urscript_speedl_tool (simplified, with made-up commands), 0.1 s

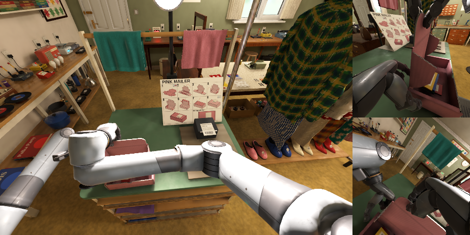R -266 440 323, -5 98 19, -21 -20 96, 0, tips 17 40 123, 24 54 124, 6 54 124, -13 52 121. L -309 597 325, 43 82 -38, -67 1 -74, 40, tips 17 -7 124, 27 -85 125, 6 -44 75, -13 -40 67. Base. Head -6 43. Camera 1454, 0 68 73, 100 0 0

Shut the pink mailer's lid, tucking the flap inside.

right: speedl(in_tool([0.001, -0.042, 0.005, -0.66, -0.03, 0.07]), a=5)
right: rq_move(255)
right: set_thumb([0.000, 0.000, 0.000])
right: set_index([0.000, 0.000, 0.000])
right: set_middle([0.000, 0.000, 0.000])
right: set_ring([0.000, 0.000, 0.000])
left: speedl(in_tool([0.000, 0.000, 0.000, 0.00, 0.00, 0.00]), a=5)
left: rq_move(148)
left: set_thumb([0.000, 0.000, 0.000])
left: set_index([0.000, 0.000, 0.000])
left: set_middle([0.000, 0.000, 0.000])
left: set_ring([0.000, 0.000, 0.000])
set_base([0.000, 0.000, 0.00])
set_head([0.00, 0.00])
